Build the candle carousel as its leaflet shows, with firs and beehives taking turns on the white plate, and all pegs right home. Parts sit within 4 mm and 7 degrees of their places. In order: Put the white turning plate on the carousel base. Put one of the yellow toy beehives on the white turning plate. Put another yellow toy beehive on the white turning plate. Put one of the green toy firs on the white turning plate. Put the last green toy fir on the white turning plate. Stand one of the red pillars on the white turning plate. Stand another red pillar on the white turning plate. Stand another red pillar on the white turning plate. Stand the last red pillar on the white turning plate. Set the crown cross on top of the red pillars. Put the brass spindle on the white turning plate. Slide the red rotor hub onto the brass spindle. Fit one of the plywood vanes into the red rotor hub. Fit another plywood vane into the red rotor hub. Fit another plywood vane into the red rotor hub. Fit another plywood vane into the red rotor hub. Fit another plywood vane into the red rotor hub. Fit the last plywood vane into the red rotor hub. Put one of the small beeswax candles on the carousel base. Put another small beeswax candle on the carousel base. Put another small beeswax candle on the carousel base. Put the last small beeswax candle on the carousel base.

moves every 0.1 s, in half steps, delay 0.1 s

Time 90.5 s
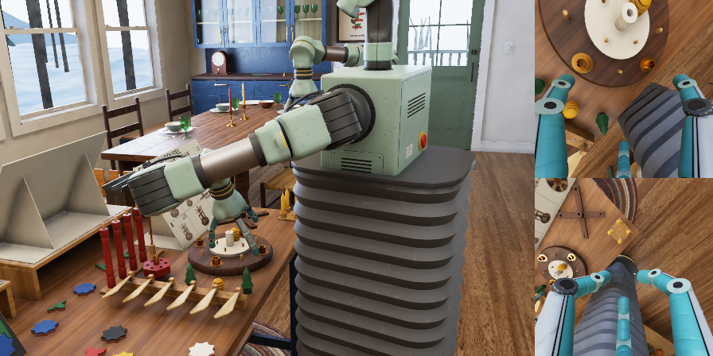C517 R527577653500600500600500491044t500470646i526515647m474515647e595528669 L476636555523595522546470584142t500582647i571459647m429459647e443571475

L468496456479476512500e486444508
L468494458480476514500e487448504
L470494460481476512500e489450503
L471492461484478512500e491456503
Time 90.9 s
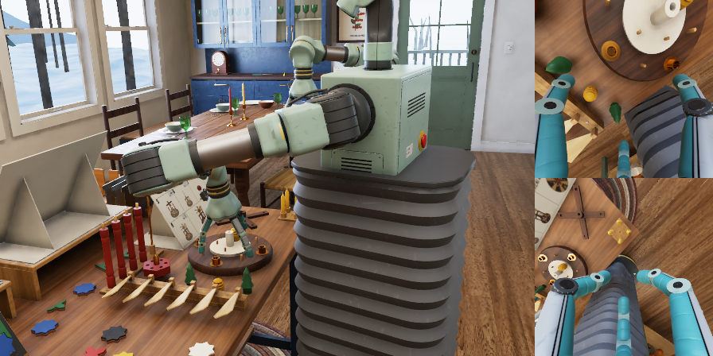C517 R527577653500600500600500491044t500470646i526515647m474515647e595528669 L471635548514598512535483592142t500582647i571459647m429459647e441561476

L474492464486480511500e492456500
L475492466488482511500e494462500
L478492471490484510500e496470501
L481492474491486508500e496470499
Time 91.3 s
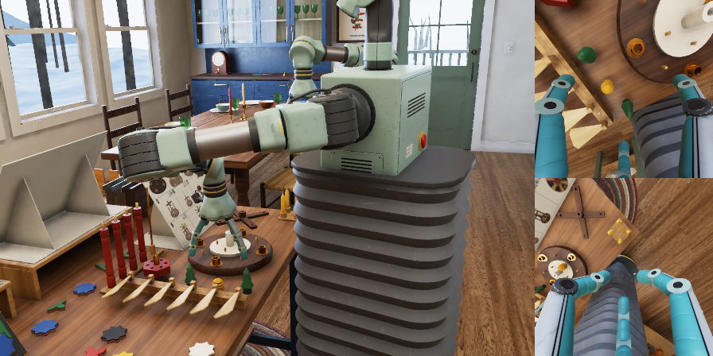C517 R527577653500600500600500491044t500470646i526515647m474515647e595528669 L466635542506600506525493597142t500582647i571459647m429459647e440554476

L483494477493488507500e497476500
L486494480494490506500e499482501
L490494484496492504500e499484501
L493496487497494503500
